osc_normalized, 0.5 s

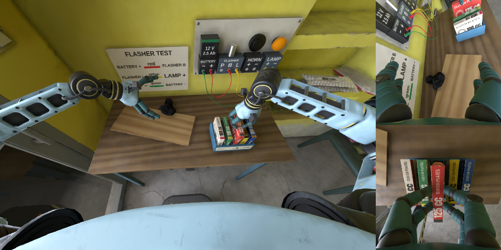R 421 -248 165, 8 -1 -100, 1 -100 1, 15, tips 18 -16 129, 19 15 130, -19 15 130, -19 -16 130. L 505 104 256, 36 -71 -61, -86 0 -50, 112, tips 19 79 124, 19 -78 123, -19 -79 123, -19 79 123. Base. Head -4 56. Camera 124 -5 618, 55 -3 -83, -6 -100 0

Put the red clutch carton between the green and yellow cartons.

[0.067, 0.000, -0.212, 0.007, 0.112, 0.001, 1.00, 0.000, -0.007, 0.006, 0.000, 0.000, 0.000, 0.000, 0.003, 0.009, 0.000, 0.000, -0.006, 0.000, 0.000, 0.000, 0.000, 0.000, 0.000, -1.00, 0.000, 0.000, 0.000, 0.000, 0.000, 0.000, 0.000, 0.000, 0.000, 0.000, 0.000, 0.000, 0.000, 0.000, 0.000, 0.000, 0.000]
